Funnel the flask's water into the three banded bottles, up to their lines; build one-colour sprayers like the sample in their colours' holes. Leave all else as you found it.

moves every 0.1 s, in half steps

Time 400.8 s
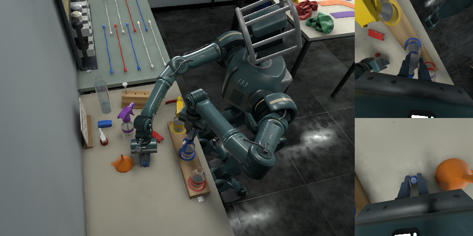C551 R482771395504593462400500491018e513698479 L530729409500600500585500447020e572675348

hold
hold
hold
hold
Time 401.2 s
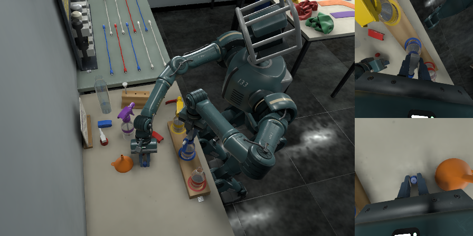C551 R482771395504593462400500491018e513698479 L530729409500600500585500447020e572675348

hold
hold
hold
hold
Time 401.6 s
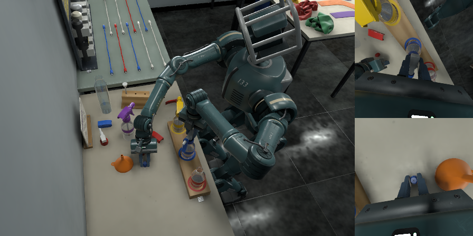C551 R482771395504593462400500491018e513698479 L530729409500600500585500447020e572675348

hold
hold
R500478500 L501500497500512500500
R500450500 L501500497500530500500
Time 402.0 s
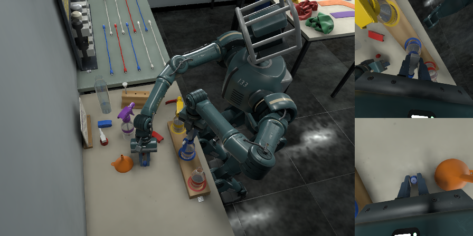C551 R482768395504593462400500491018e513697480 L530729409500600501581500442020e572675348

R500418500501496502500 L502500496498554501500
R502398499498490501500 L502500496498574501500e501508497
R503386501498484501500 L502500496498586501500
R504388502497478502500 L501500494498592501500
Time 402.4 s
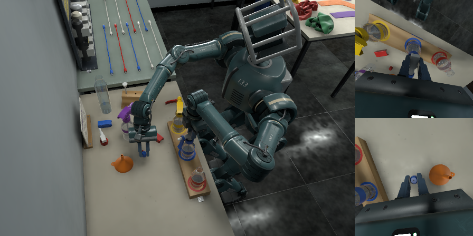C551 R482746395506592462402499482018e513686482 L530729408500600500538500408020e572677347

R508406504496466505500 L501500494498594501500
R513428508493452507500 L501500494500594500500e502510496
R518456512488436511500 L499500496500592500500
R523476516480422513500 L499500496500584500500
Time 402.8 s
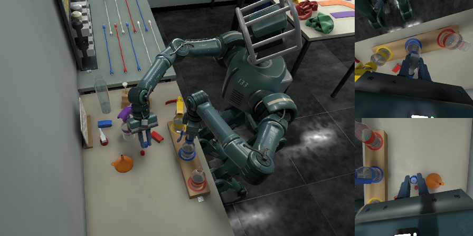C551 R486733397515590459417489446018e512680485 L530729407500600500472500404020e572680346

R526492517475412517500 L498500497500564500500
R527498518472408519500 L499500498500542500500
R528500520468410521500 L500500500498520501500
R528500520464410522500 L500500500500506500500
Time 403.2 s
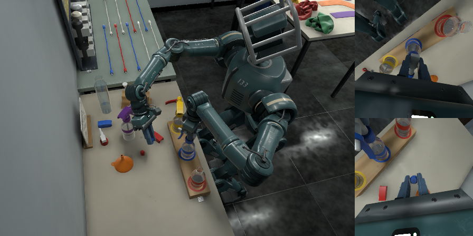C551 R491732401532583455470464412018e507685493 L530729407500600500447500415020e572682346

R528498520460412522500
R528498520455414523500
R529498522451418523500
R528498520448420523500
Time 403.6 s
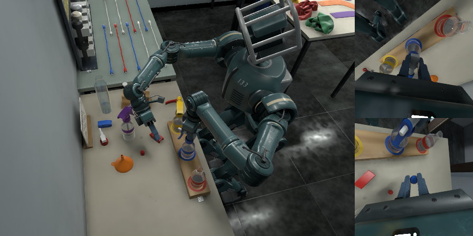C551 R497731406548574452530435430018e504693499 L530729407500600500448500415020e572682346

R526498521443422523500
R526498521442424524500
R528498520437428525500
R528496520433430526500
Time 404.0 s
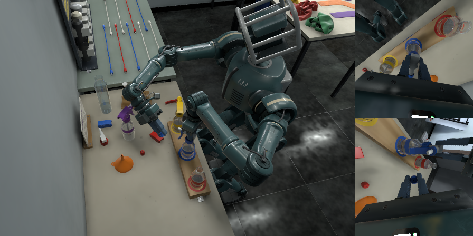C551 R502730409561563452564425482018e502702503 L530729407500600500448500415020e572682346

R527496523430434525500
R527496523427436524500
R528496520425440524500
R528496520423444522500
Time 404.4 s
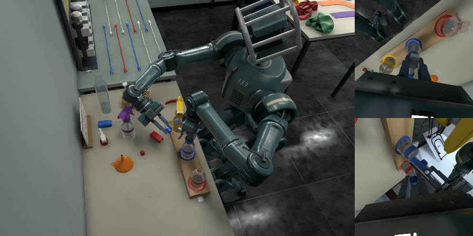C551 R508729415574547453567452557018e503712506 L530729407500600500448500415020e572682346

R525496519425452521500
R521496517431460519500
R512496511457476512500
hold
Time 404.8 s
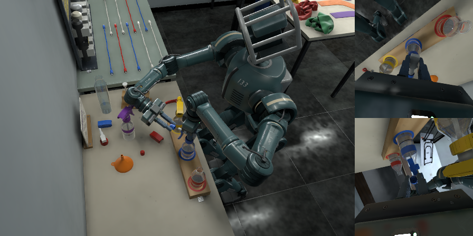C551 R512728418581537454553488584018e504719508 L530729407500600500448500415020e572682346

R500500500498498501500
hold
hold
hold
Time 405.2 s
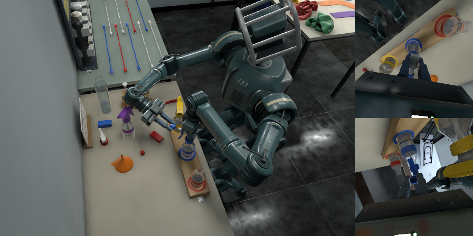C551 R512728418581537455553488584018e504719508 L530729407500600500448500415020e572682346

hold
hold
hold
hold
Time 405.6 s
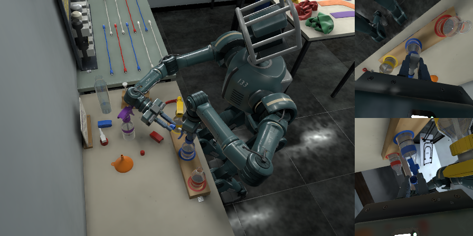C551 R512728418581537455553488584018e504719508 L530729407500600500448500415020e572682346

hold
hold
hold
hold
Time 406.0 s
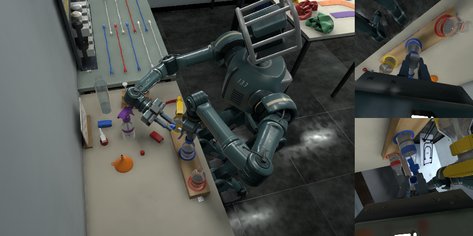C551 R512728418581537455553488584018e504719508 L530729407500600500448500415020e572682346

hold
hold
R503500501
R506500501499500498500
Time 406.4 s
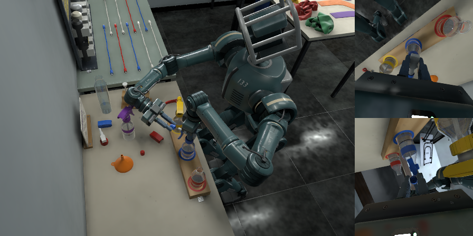C551 R512728418581537455553488584018e504719508 L530729407500600500448500415020e572682346

R507498500498498497500
R510496501498498497500
R514496496
R516498494499500498500
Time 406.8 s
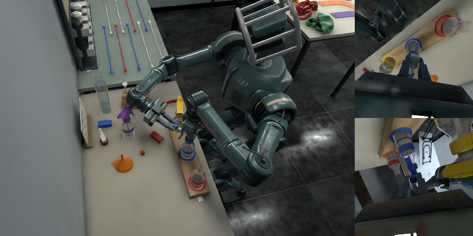C551 R515728418582535455552488585018e504721508 L530729407500600500448500415020e572682346

R518500491e500500500
R518500491e499498498
R513500491
R510500493
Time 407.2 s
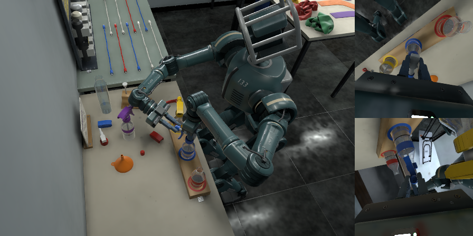C551 R517728416582535455552488585018e504721508 L530729407500600500448500415020e572682345

R510500493
hold
hold
hold
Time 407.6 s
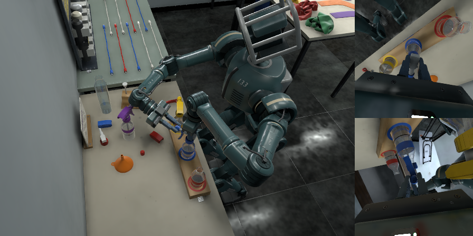C551 R517727416582535455552488585018e504721508 L530729407500600500448500415020e572682345

R511502495 L497500502
R514502493 L495500503501500502500
R519504489499498498500 L492500506
R524504486 L487500509503500505500
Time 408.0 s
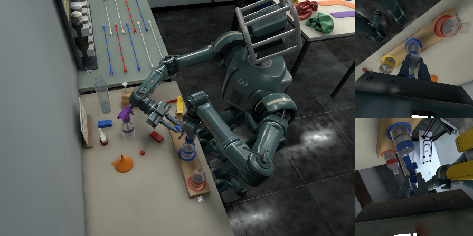C551 R518728416582534454552488585018e504721508 L530729407500600500448500415020e572682345

R531506482 L482500509
R539506479499498498500 L479500512504500507500
R539506479
L479500512
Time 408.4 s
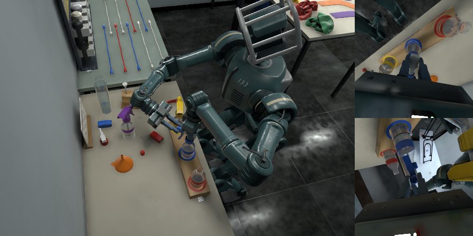C551 R519728415582534454553488584018e504721508 L530729407500600500448500415020e572682346

R534506482 L481500511
R529506486 L483500511
R524504489 L487500509503500505500
R516504492500496500500 L490500507
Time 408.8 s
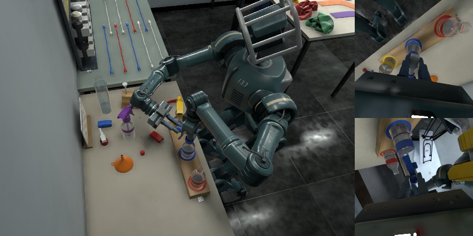C551 R519728415582534454552488584018e504721508 L530729407500600500448500415020e572682345

R513502494 L492500506502500503500
R509502496
L493500504
hold
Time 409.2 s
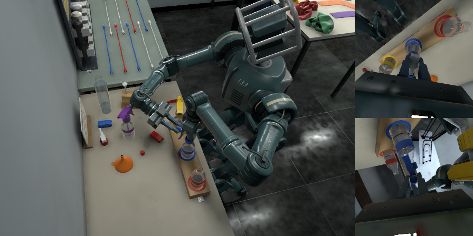C551 R519728415582534455552488585018e504721508 L530729407500600500448500415020e572682346

hold
hold
hold
R508502497
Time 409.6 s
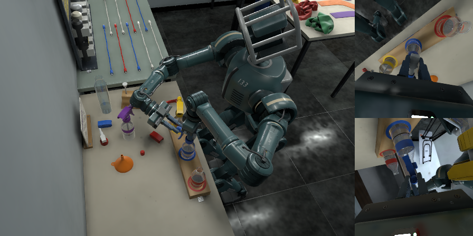C551 R519728415582534455552488585018e504721508 L530729407500600500448500415020e572682346

R506502498 L495500503501500502500
R502502499 L497500502
R500502500500500500500 L498500501500500500500
R498502501 L500500500
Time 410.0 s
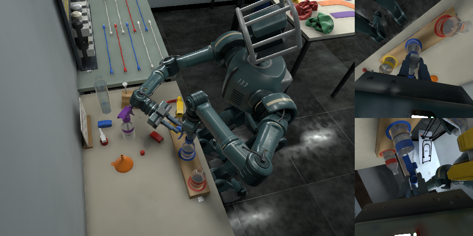C551 R519728415582534455552488585018e504721508 L530729407500600500448500415020e571682346

R497502502 L502500499
L502500499499500498500
hold
hold
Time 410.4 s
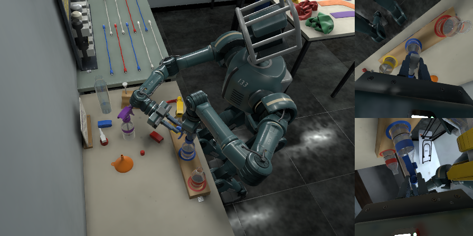C551 R519728415583534455552488585018e504721508 L530729407501600499448500415020e571682346

hold
hold
hold
hold
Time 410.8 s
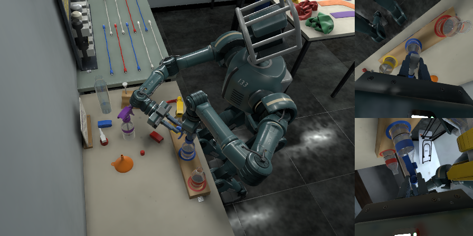C551 R519728415583534455552488585018e504721508 L530729407501600499448500415020e571682346

hold
hold
hold
hold
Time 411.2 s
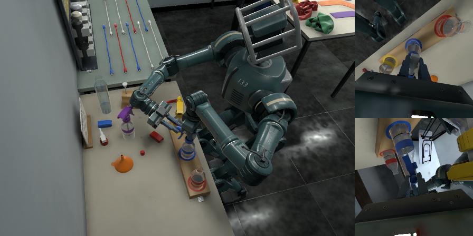C551 R519728415583534455552488585018e504721508 L530729407501600499448500415020e571682346

hold
hold
hold
hold
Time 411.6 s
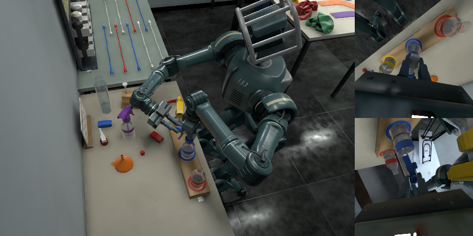C551 R519728415583534455552488585018e504721508 L530729407501600499448500415020e571682346

hold
hold
hold
hold
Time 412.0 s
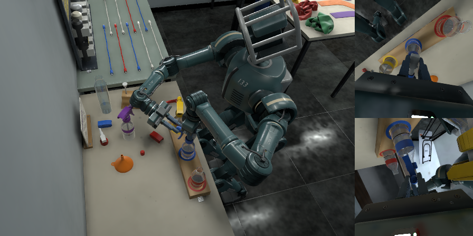C551 R519728415583534455552488585018e504721508 L530729407501600499448500415020e571682346

hold
hold
hold
hold
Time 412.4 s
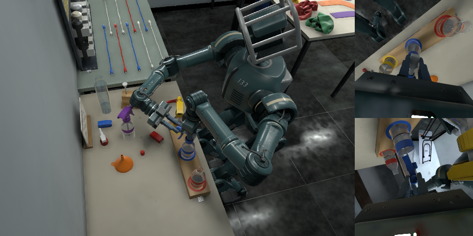C551 R519728415583534455552488585018e504721508 L530729407501600499448500415020e571682346

hold
hold
R497502502501500502529 L503500498500500500522
hold
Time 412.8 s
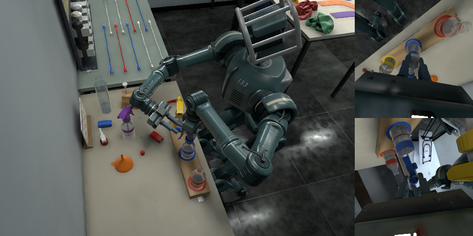C551 R518728415582534455552488585028e504721508 L530729407500600500448500415025e571682346

L502500499
hold
hold
hold
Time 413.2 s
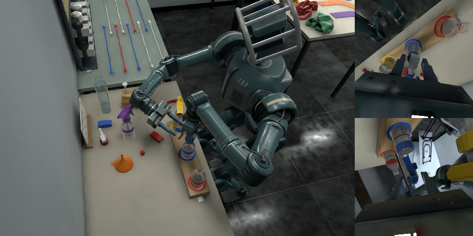C551 R518728415582535455552488585047e504721508 L530729407501600499448500415042e572682346

R500498500
R490496507 L500490500
R478494514 L500478500
R456490527498500501500 L500460500e503474508
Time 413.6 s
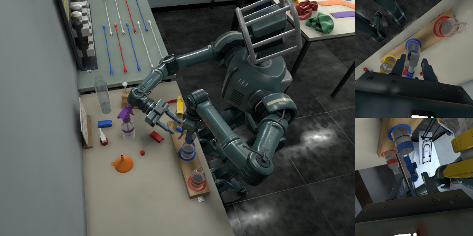C551 R515727417582535455552488585047e504720508 L530726407501600499448500415042e572681346

R436482538497498507500 L500446500
R425470543495494525500 L500448500
R421458543492490546500 L500462500
R417454546493484562500 L500480500
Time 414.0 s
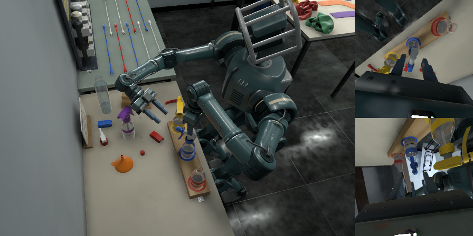C551 R499720426574551457548504588047e502711509 L530716407501600500448500415042e572676347

R412456549497480567500
R410466556498476566500
R405478563503472565500
R401492571509470564500
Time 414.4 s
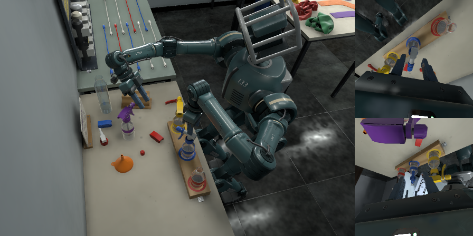C551 R478714439548582468524523594047e502693508 L530716407501600499448500415042e572675347

R401502576511470560500
R406516582517470554500
R409528587522470550500
R416534583523470545500
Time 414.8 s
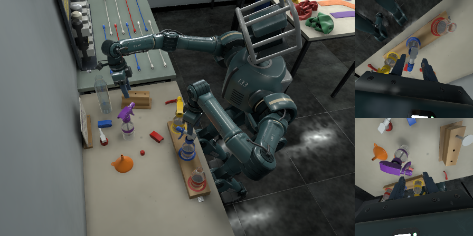C551 R461717454521596484498517599047e502685511 L530716407501600499448500415042e572675347

R424536580523472538500
R443528562519480528500
R463518539514488517500
R481508518508494509500
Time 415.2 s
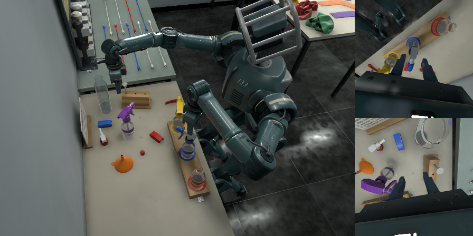C551 R447723467501600500480500598047e502686516 L530716407501600499448500415042e572675347

hold
R500500500
hold
hold
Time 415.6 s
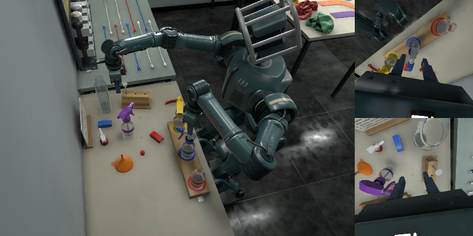C551 R447723468500600501479499598047e502685516 L530716407501600499448500415042e572675347

hold
B505503500
B517508499
B532514499
